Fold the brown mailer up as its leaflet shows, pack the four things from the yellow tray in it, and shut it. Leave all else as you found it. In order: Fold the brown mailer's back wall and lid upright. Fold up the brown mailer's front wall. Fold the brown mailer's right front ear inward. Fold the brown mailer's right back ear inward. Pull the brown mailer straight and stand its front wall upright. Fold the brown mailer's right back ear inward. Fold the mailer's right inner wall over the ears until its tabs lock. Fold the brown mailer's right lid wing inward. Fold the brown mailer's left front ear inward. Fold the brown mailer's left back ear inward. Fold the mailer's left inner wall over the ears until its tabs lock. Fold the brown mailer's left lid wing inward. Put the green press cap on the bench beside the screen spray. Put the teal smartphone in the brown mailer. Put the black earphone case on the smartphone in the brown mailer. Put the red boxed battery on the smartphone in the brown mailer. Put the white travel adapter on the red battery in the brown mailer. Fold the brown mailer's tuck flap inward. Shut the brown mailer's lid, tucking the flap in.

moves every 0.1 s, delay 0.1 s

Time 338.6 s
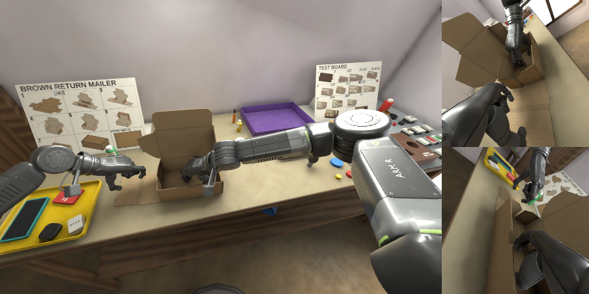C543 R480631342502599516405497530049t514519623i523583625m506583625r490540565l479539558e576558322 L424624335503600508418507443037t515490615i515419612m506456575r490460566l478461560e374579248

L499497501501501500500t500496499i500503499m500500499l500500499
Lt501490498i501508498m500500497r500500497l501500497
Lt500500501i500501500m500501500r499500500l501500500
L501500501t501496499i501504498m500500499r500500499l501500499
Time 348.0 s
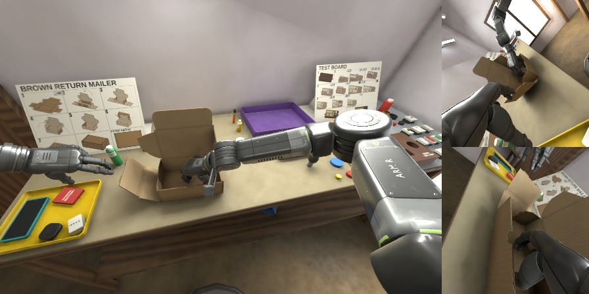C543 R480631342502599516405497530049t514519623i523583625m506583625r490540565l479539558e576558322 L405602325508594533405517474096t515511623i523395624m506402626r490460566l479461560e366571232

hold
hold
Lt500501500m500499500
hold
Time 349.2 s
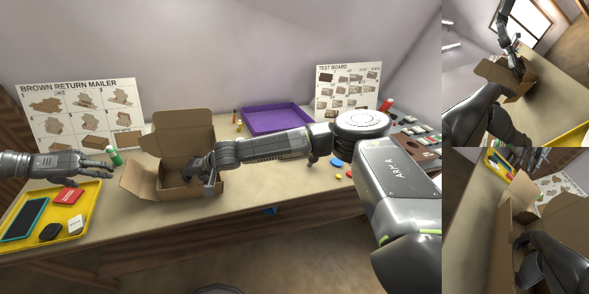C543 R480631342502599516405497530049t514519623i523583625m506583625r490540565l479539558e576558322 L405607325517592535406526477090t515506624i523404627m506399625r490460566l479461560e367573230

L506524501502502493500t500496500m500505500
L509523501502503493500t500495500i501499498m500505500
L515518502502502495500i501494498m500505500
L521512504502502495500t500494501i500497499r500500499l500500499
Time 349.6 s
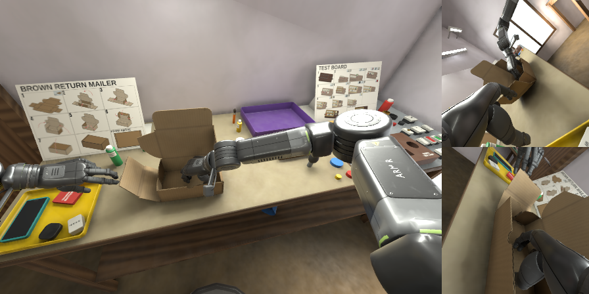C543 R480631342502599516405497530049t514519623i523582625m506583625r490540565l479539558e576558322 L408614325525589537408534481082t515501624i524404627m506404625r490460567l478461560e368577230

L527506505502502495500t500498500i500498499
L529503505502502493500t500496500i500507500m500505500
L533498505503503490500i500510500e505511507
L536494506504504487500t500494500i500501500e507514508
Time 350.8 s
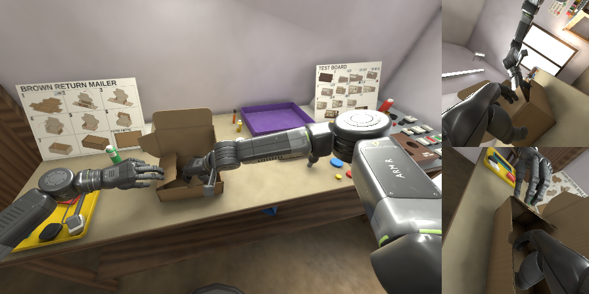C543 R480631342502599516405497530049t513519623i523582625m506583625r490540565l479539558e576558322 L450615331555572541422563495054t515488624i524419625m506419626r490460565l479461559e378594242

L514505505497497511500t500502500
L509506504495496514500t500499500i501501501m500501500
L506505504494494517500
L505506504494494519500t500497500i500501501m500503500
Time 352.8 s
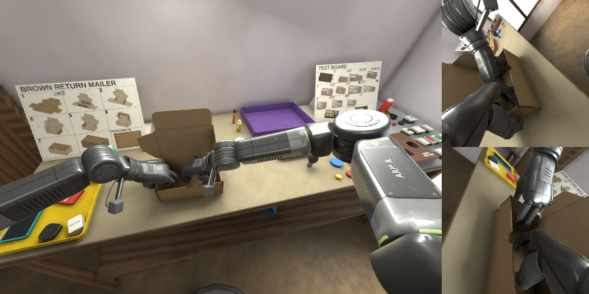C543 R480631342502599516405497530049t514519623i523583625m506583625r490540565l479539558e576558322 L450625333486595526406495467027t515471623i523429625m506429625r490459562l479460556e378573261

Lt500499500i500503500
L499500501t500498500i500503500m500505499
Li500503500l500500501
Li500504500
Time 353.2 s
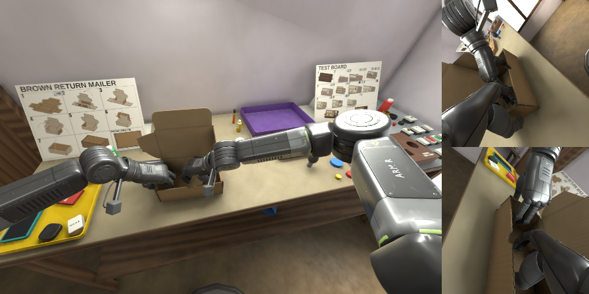C543 R480631342502599516405497530049t514519623i523583625m506583625r490540565l479539558e576558322 L449626333487596526405496468024t516469623i523431625m506430625r490459562l479460556e378574260

L500500501
L500500501500500499500r500500501
L499501501
L499503501t500498500i500504499m500506499
Lt500496499i500505499
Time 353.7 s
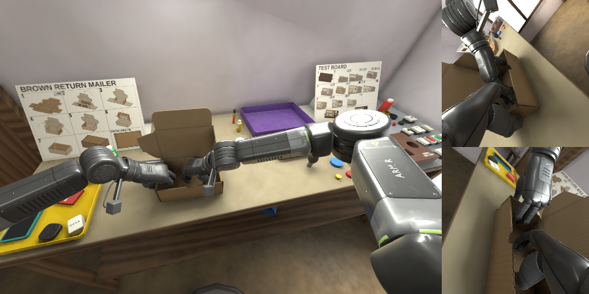C543 R480631342502599516405497530049t514519623i523583625m506583625r490540565l479539558e576558322 L450626333488596527405497468022t516468623i524432625m506431625r490459562l479460557e378574260

L499502500t500495499m500507499r500500499
L498502500t500494498i499505499m500506498l500500499
Lt501493498m500507498
Lt501492498i499506499
L499502500500500499500t500496499i500503499m500504499
L500503500501501497500t500501500i501500500m500500501l500500501
L500504500501501496500i500499500m500499500
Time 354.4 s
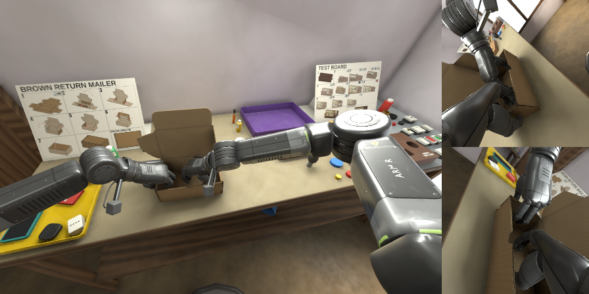C543 R480631342502599516405497530049t514519623i523583625m506583625r490540565l479539558e576558322 L450626333489596527405498468019t515467623i523433625m506432625r490459562l478460556e378574260

L500506501501501496500t500501500i500498500m500499500
L501508501i500499500
L501509501
L501511500499501499500r500500502
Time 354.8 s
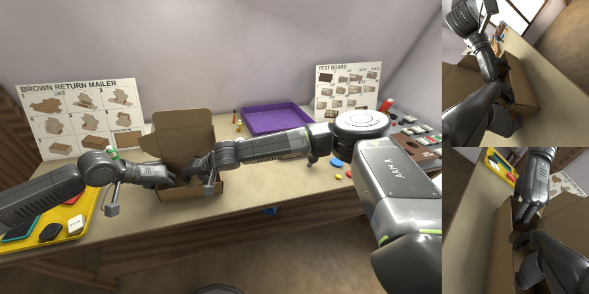C543 R480631342502599516405497530049t514519623i523583625m506583625r490540565l479539558e576558322 L450627333493595529405503469023t515469623i524431625m507431626r490459560l478460557e377576258

L500513500499501499500
L500513499
L500513499
Lr500500504
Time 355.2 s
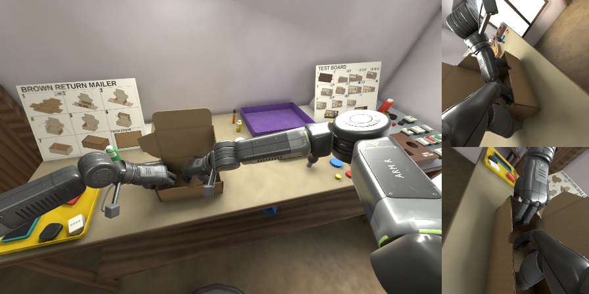C543 R480631342502599516405497530049t513519623i523583625m506583625r490540565l479539558e576558323 L450627334495595531405504470024t515470624i524431625m507431626r490459559l478460557e377576258

Lt501498499
L500510499t501497499r500500505
L499504499497499502500i499501500
L499499499496499504500r500500506
L499495500496498505500r500501505
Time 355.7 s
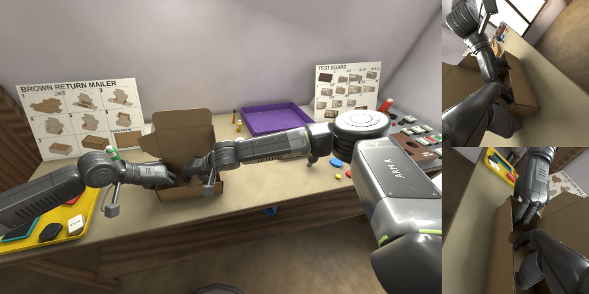C543 R480631342502599516405497530049t513519623i523583625m506583625r490540565l479539558e576558322 L450627333492595529405501469024t516469623i523430626m507430626r490459561l478460557e377575258

L499493500497498505500t500493498i499507498m499507497r500501505l501501502
L498495501t502481494i499513497m499514495r500501499l501501500
Lt502477491i499515496m499516494l500499498
Lt503476490i499515495m500516494l501500497
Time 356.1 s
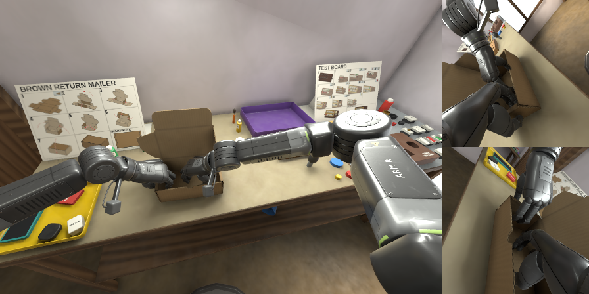C543 R480631342502599516405497530049t514519623i523583625m506583625r490540565l479539558e576558322 L449625333487596527405497468018t516465622i523433625m506432625r490460564l479461557e378574260

Lt503475489i498516495m499516493r500500497l501499498
Lt503474488i498517494m499518493l500499498
L499499500t503474488i498517495r500500497l500500498
Lt503474488r499500497l500500498
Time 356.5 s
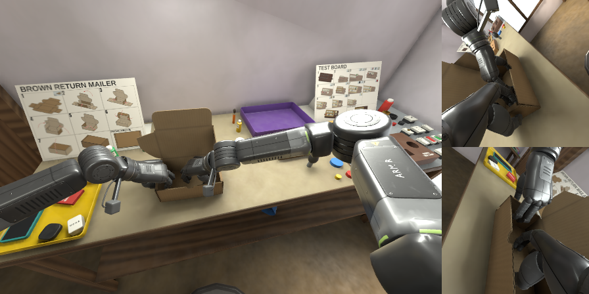C543 R480631342502599516405497530049t514519623i523583625m506583625r490540565l479539558e576558322 L449625333487596527405496468009t516462621i523438624m506437624r491460560l479459554e378574259

hold
Lt502476489m500513496r500499498l500499498
Lm500513495r500499498
Lt502475488i498511497
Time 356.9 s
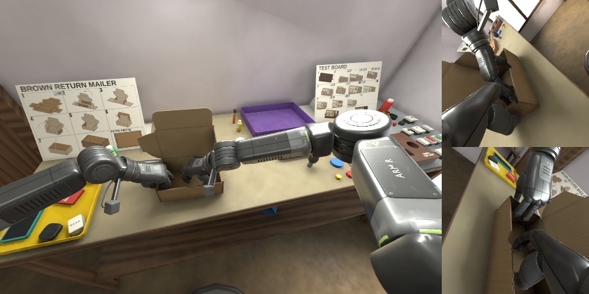C543 R480631342502599516405497530050t513518623i523582625m506583625r490540565l479539558e576558322 L449625333487596527405496468005t516460621i523442623m506439624r490459558l479459552e378574259

Lt503474487i498512496m499514494r500499499l500499499
L502500501
L502502501
L501506501t502474487i498511496r499499499
L501509501
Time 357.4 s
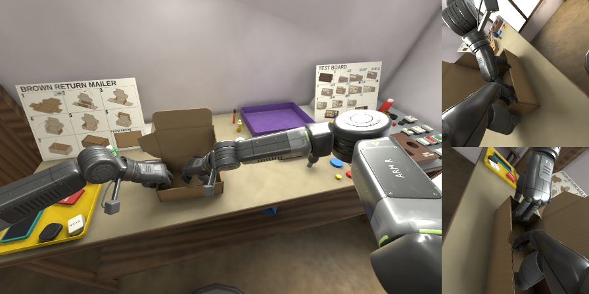C543 R480631342502599516405497530050t513518623i523582625m506583625r490540565l479539558e576558322 L449625333488596527405497468004t516460622i523442624m506440624r490458557l478458551e378574259

L500512500
L500515501
L500517501
L500517501t504475488i499512495m499514493r500499500
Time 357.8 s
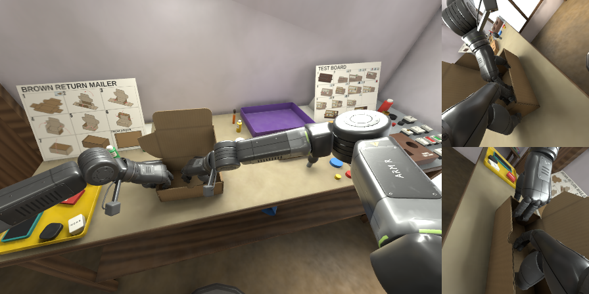C543 R480631342502599516405497530050t513519623i522583625m506583625r490540565l479539558e576559323 L449626334488595528405498467004t515460622i522443624m506440624r489458556l478458551e378575260

Lt503480492i499509497m499511496
Lt501493498i500503499m500504499r500500499
Lt501500500i499499501m501499501r500501500
Lt501500500i500497501m501498501
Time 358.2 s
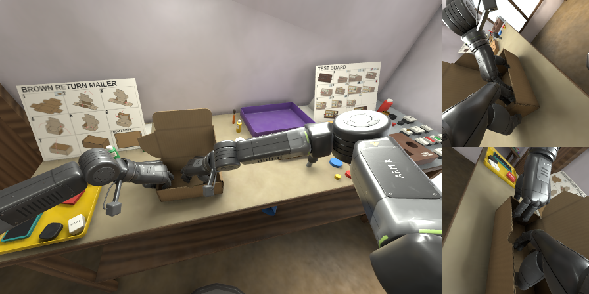C543 R480631342502599516405497530050t513519623i522583625m506583625r490540565l479539558e576559323 L449626334488595528405498468005t514463623i523444623m506441624r490457555l478458551e378575260

Lt501500499i500496500m500496500
Li500497500
Lt501499499i500499500m500498500r500500502
hold
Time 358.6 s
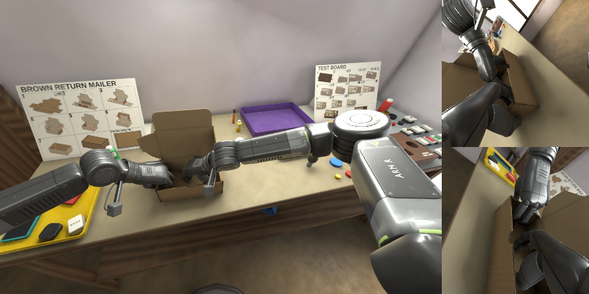C543 R480631342502599516405497530050t513519623i523583625m506583625r490540565l479539558e576558323 L449627334488595529405498468012t514465622i523440624m506437624r490458554l478458550e378575260

Lt501498499
Lt501497499r500500503
Lm500501500
Lr499501504
Lt501496499
hold
L498511499t501497499i500499500m500498500r500500504
L498505500t502498499
L499497500t502500499i500497500m500497500r500500505
L499489500t502506501i500495501m500496501r500501506l501502503e499491502
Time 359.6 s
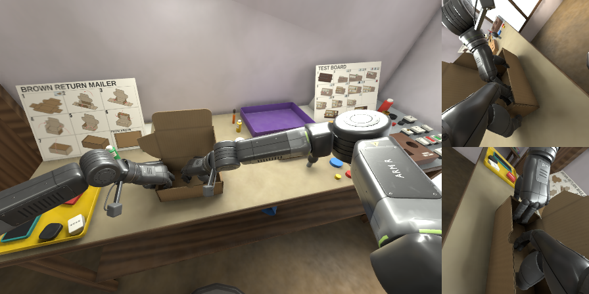C543 R480631342502599516405497530050t513519623i523583625m506583625r490540565l479539558e576558322 L449627333488595529405497468012t515465622i523440624m506437624r489458556l478458551e378575259

L500481501t501508502i501495501r500501506l500501502e498488502
L500474501500501499500t499511503i501493501m500495501r500500503l501502505e497487501
L501469500500501498500t499507501m500497500r501500502l500501503
L499468496500501498500t499508501i500493500m500494500r501500502
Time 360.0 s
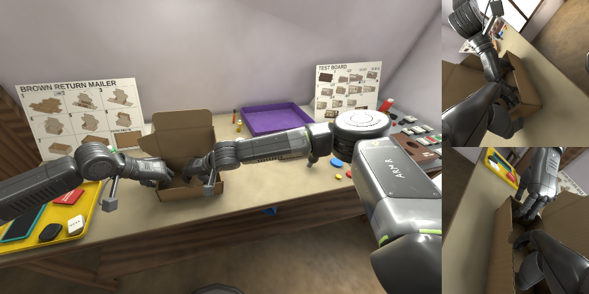C543 R480631342502599516405497530050t514518623i523583625m506583625r490540565l479539558e576558322 L449620333488595527405497468024t516472623i523434625m506432625r489459562l478459554e377571260

L499470489500500498500t499502500i500498500m500498500r500500502l500500502
L496478476500500499500t500506500i500494500m500494500r500500502
L496486468t500504500m500496500r500501501
L496494475r500501501l501500502
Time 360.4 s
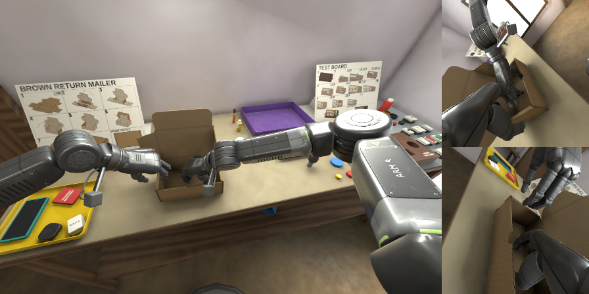C543 R480631342502599516405497530050t514518623i523583625m506583625r490540565l479539558e576558322 L448608326491596528405500468038t515479624i524427625m506426625r490459565l478460557e373566253

L499498489r500501501
hold
Ll500500501
hold
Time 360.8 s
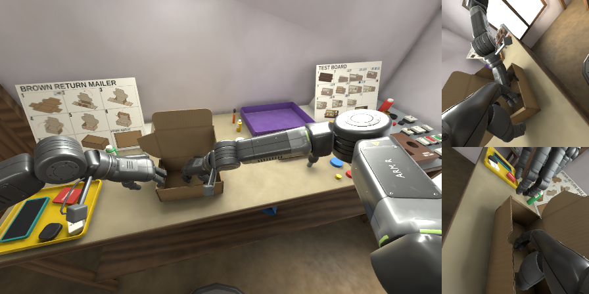C543 R480631342502599516405497530050t513518623i523583625m506583625r490540565l479539558e576558322 L447607322491596528405500468043t515482624i524424625m506424625r490460566l479460559e372566251

hold
L489499510496495497500t500502500i500498500m500498500
L477498519491489495500t500503500i500497500m500497500
L468497525488484493500t500504500i500497500m500497500
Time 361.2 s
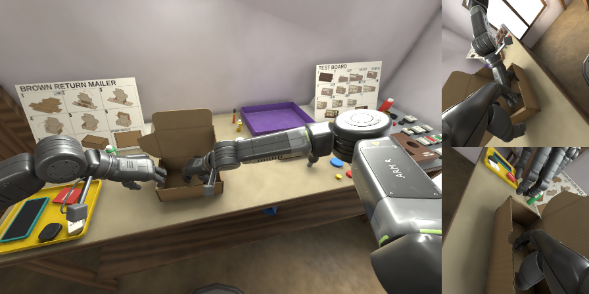C543 R480631342502599516405497530050t513518623i523583625m506583625r490540565l479539558e576558322 L447607322491596527406500467043t515482624i524424625m506424625r490460566l478460559e372566251

L468497525488484493500m500498500
L468497525488484493500t500504500i500497500m500497500e501495504
L469496525488485494500t500502500
L469497524488485494500t500504500i500496500m500496500
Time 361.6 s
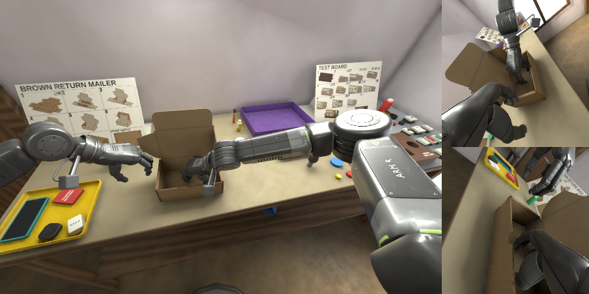C543 R480631342502599516405497530050t513518624i523582625m506583625r490540565l479539558e576558322 L434606331497599510415502448050t515486624i524421625m506420625r490460566l478460559e372565252

L469497524489485494500t500502500i500498500m500498500
L468497524489484494500t500504500i500496500m500496500
L469497526489485494500t500502500i500498500m500498500
L478497533491488495500t500503500i500497500m500497500
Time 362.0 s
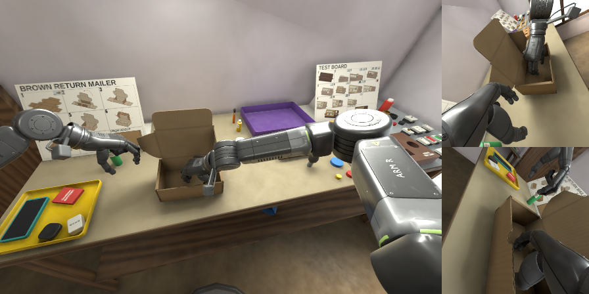C543 R480631342502599516405497530050t513518624i523582625m506583625r490540565l479539558e576558322 L422605339505600494427500432057t515489624i524417625m506417625r490460566l478460559e374564256

L492496540494493497500
L509495540
L521495531499499501500
L527497510e509495511
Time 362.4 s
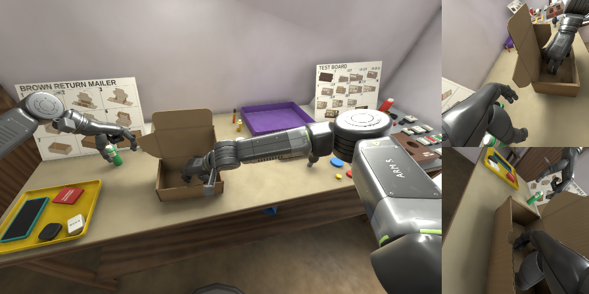C543 R480631341502599516405497530050t513518624i523582625m506583625r490540565l479539558e576558322 L418604352512598486435497424063t515492624i524414625m506414625r490460566l478460559e381564267

L525497490
L516498477
L507499474501499500500
L504500474501498500500
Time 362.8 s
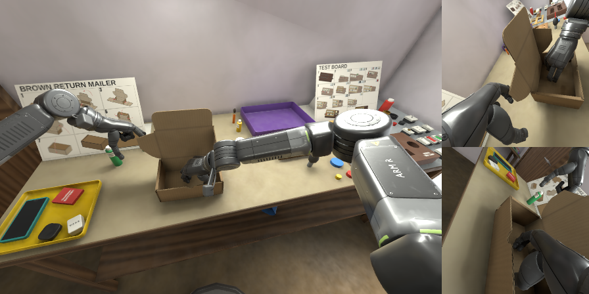C543 R480631341502599516405498530050t514518624i523582625m506583625r490540565l479539558e576558322 L426603351511598486435496424063t515492624i524414625m506414625r490460566l478460559e382562268

L507500475502497501500
L512500476503496502500
L516500478504495503500
L519500481506494502500
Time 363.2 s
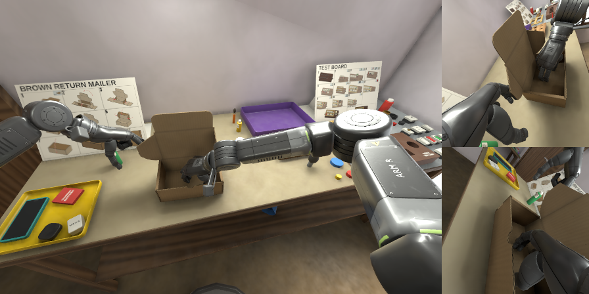C543 R480631342502599516405497530050t514518624i523582625m506583625r490540565l479539558e576558322 L428603342510599489439497421063t515492624i523413625m506414625r490460566l478460559e376563259

L522499484509494502500e491496484
L525497490511495501500i501502500
L527494495512496500500
L528495501512496499500
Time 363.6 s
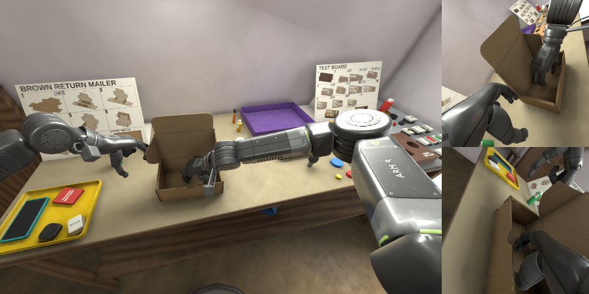C543 R480631342502599516405497530051t514517624i523582625m506583625r490540565l479539558e576558322 L437602336507600503446506416062t515492624i523415625m506414625r490460566l478460559e372562254

L527497505512495497500i501499500
L526500508511494496500
L526501510511493495500i501498500
L526505512510493495500i500499500
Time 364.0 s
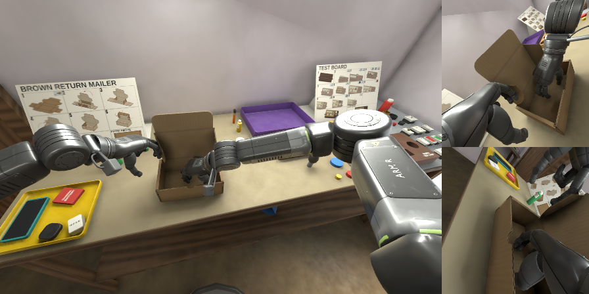C543 R480631342502599516405498530051t513517624i523582625m506583625r490540565l479539558e576558322 L447601338510598519453521414062t515492624i524415625m506415625r490460566l478460559e374566255

L523508514509492496500
L520509515507493497500m501497500
L517509517506493498500e513515515
L515508518504494499500
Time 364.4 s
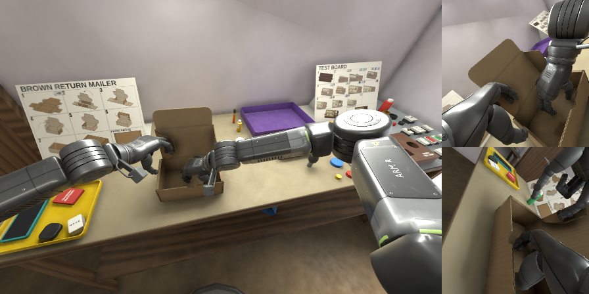C543 R480631342502599516405497530050t513518624i523582625m506583625r490540565l479539558e576558322 L454603342513595530462533413062t515492624i524414625m506416625r490460566l478460559e377571259

L514507517503495499500m500497500
L509504511
L504502506
Lm500497500
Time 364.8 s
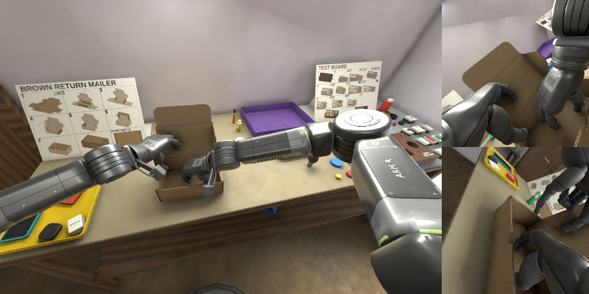C543 R480631342502599516405497530050t513518624i523582625m506583625r490540565l479539558e576558322 L459606348513593535468537413063t515492624i524414625m506415625r490460566l478460559e381575264

L500501502500500500500
Lm500496500
L499500500m500496501
L492494492497503501500
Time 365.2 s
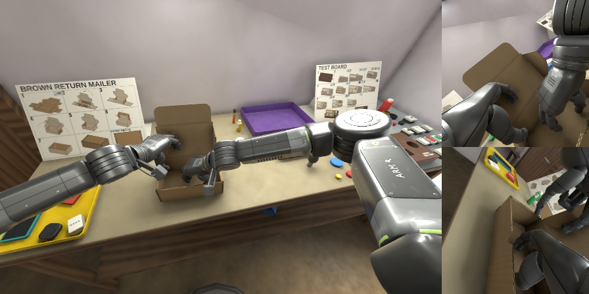C543 R480631342502599516405497530050t513518624i523582625m506583625r490540565l479539558e576558322 L459606349513593536469538413063t515492624i524414625m506415625r490460566l478460559e381576264

L483488483495506502500
L475486479492508504500m500498500
L473490479490510505500
L474494483488511505500m500500499
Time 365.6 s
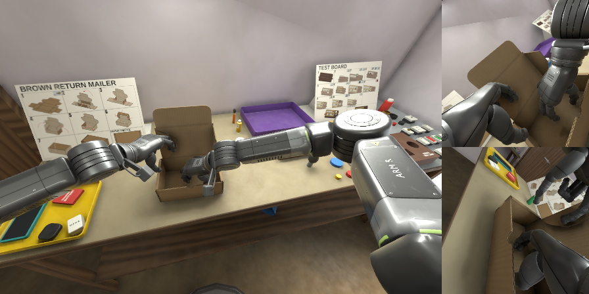C543 R480631342502599516405497530050t513518624i523582625m506583625r490540565l479539558e576558322 L453602342512595528461531413064t515492624i524414625m507412626r490460566l478460559e375568257

L476497487488510505500
L481499492490507504500
L484500496492505502500m500501500
L487501499493503501500m500502500
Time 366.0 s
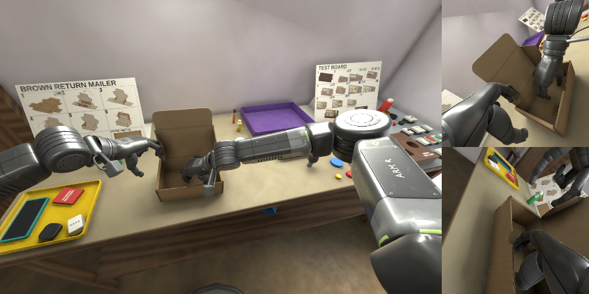C543 R480631342502599516405497530050t513518624i523582625m506583625r490540565l479539558e576558322 L444602337509598515450518415064t515492624i524414625m507412625r490460566l478460559e373563254

L487501500493502501500
L488501500493502501500
L489501499494503501500
L493501500
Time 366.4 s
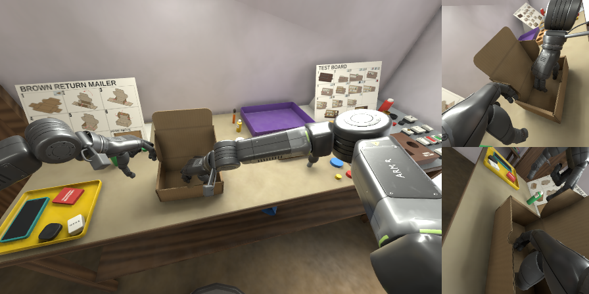C543 R480631342502599516405497530050t513518624i523582625m506583625r490540565l479539558e576558322 L439602336508599506447509416063t515492624i524414625m507414625r490460566l478460559e372562253

hold
L500500501
hold
hold
L491501511503504506500t500497500i500501500m500501500e502494505
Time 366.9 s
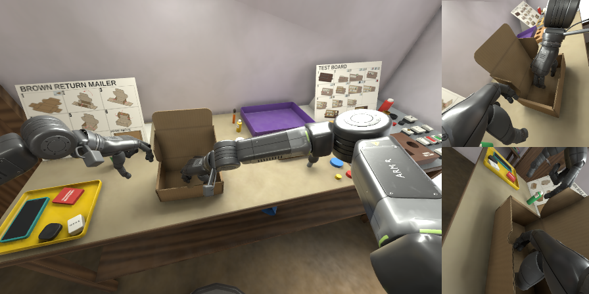C543 R480631342502599516405497530050t513518624i523582625m506583625r490540565l479539558e576558322 L437602335508600503445507416063t515492624i524414625m507414625r490460566l478460559e372561253

L482502522506508512500t501491500i499505500m500504500r500500499l500500499
L478503532508511515500t500496500i500504500r500500501l500501500
L480506536508512514500t501490500i499506500m500505500r500500499l500500499
L484509542508513512500t500499500i500502500m500502500r500500501l501500501
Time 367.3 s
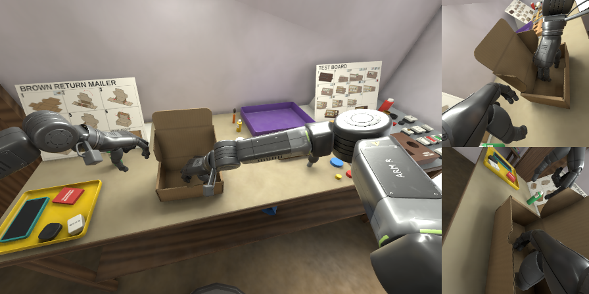C543 R480631342502599516405497530050t513518624i523582625m506583625r490540565l479539558e576558322 L430603343495599510436504423054t515486624i524418625m506417625r490460566l478461559e374560258

L486512546508513511500t500497500i500505500m500505500
L488516548508513509500t500497500i500503500m500503500r500499500
L488519549507513507500t500487498i500507499m500507499r500500497l500500498
L487525549506513505500t500498500i500503500m500503500r500500499l500501500
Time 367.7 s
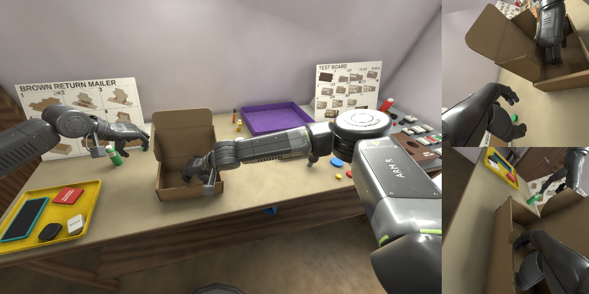C543 R480631342502599516405497530050t513518624i523582625m506583625r490540565l479539558e576558322 L424608361484596522423502436045t515482624i523423625m506422625r490459566l479461560e382564268

L486528548505512504500t500494499i500504499m500504499l500500499
L486529542504511503500t499504501i500500501m500501501r500500502l500500501
L487527538503509503500t500497500i500502500m500502500r500500501
L490522530503508502500t500504501i500499501m500500501l500500501
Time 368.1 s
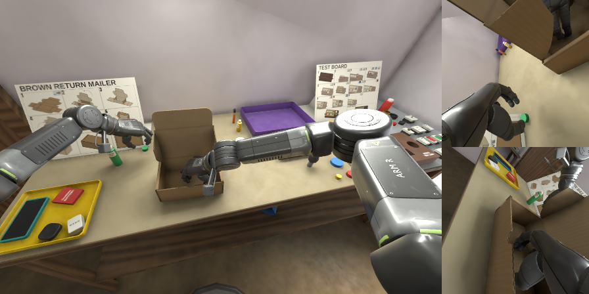C544 R480631341502599516405497530050t513518624i523582625m506583625r490540565l479539558e576558322 L419617377484594529415502447035t515477624i523427625m506426625r490460565l479461559e392569277

L495514517
Li500499500
hold
hold
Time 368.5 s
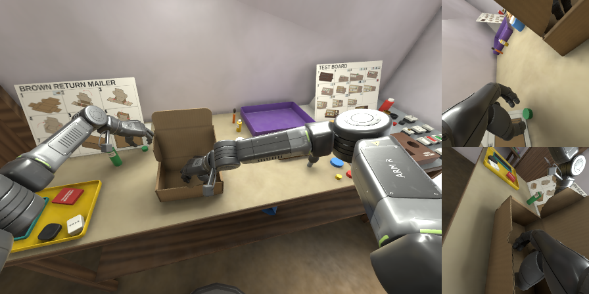C544 R480631341502599516405498530051t514518624i523582625m506583625r490540565l479539558e576558322 L416623385485593532411502454039t515480625i523426626m506426626r490460566l479461560e402572284

hold
hold
L500507502
L500515503
L501518502
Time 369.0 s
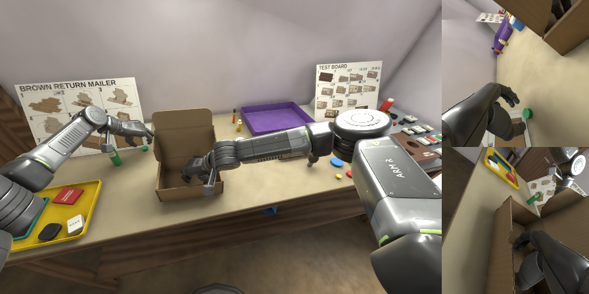C544 R480631341502599516405498530051t514518624i523582625m506583625r490540565l479539558e576558322 L416624385484593532412501453039t515480625i523426625m506426626r490460566l479461560e402572284

L501514501
L500511501
L500510501
hold
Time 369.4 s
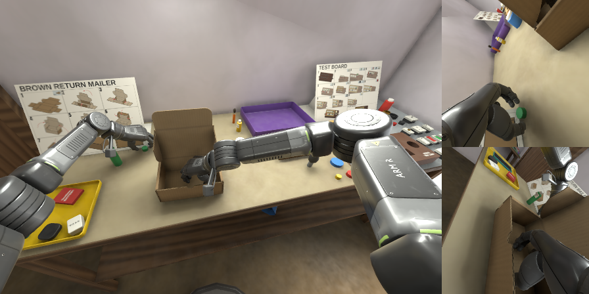C544 R480631341502599516405498530051t514517624i523582625m506583625r490540565l479539558e576558322 L416630385485593532412502453039t515480625i523426625m506426626r490460566l479461560e405575285

L500503500
hold
Lt500498500m500501500
Lt500493499i500503500m500503499r500500499l500500499
Lt500489498i500505499m500505498r500500497l501500497
Lt501487497i500507499m500507498
